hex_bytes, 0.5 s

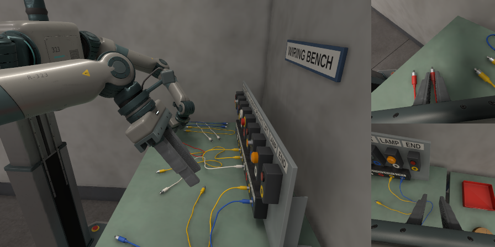R 6 286 408, 57 82 -6, -11 0 -99, 34. L -112 589 1235, -40 81 43, 73 0 69, 12. Base. Camera 607, -1 38 92, 100 3 0

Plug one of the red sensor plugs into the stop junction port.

800800800800800800BBB90B79254B9AF7FB5BBFFB800800800
